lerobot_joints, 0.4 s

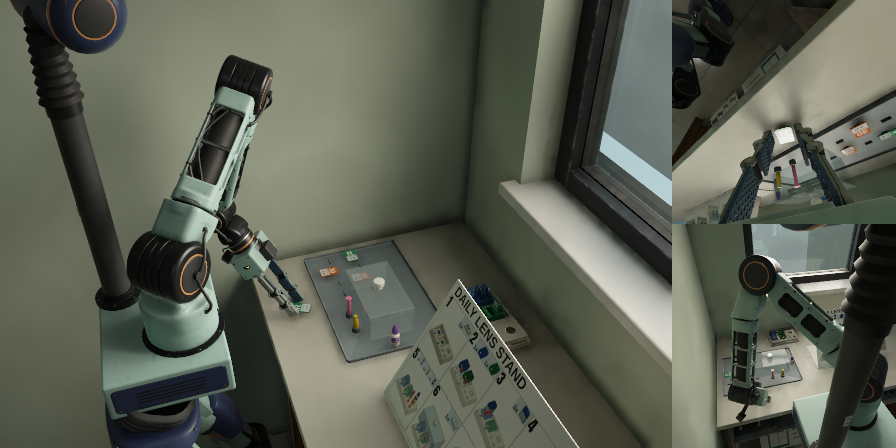R joints -45 49 26 131 93 -52 -3, 280 239 26, 47 -26 -84, 48 88 0, 37. Torso joints 385. Base. Camera 63 -978 1110, 22 79 -58, 96 -29 -4
{"j1.pos": -45.1, "j2.pos": 49.4, "j3.pos": 25.6, "j4.pos": 131.5, "j5.pos": 92.7, "j6.pos": -52.1, "j7.pos": -2.6, "grip.pos": 27, "t1.pos": 384.7, "forward.pos": 0.0, "left.pos": 0.0, "turn_left.pos": 0.0}

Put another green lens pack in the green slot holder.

{"j1.pos": -45.1, "j2.pos": 49.4, "j3.pos": 25.6, "j4.pos": 131.4, "j5.pos": 92.7, "j6.pos": -52.1, "j7.pos": -2.6, "grip.pos": 15, "t1.pos": 384.7, "forward.pos": -0.1, "left.pos": 0.0, "turn_left.pos": 0.0}
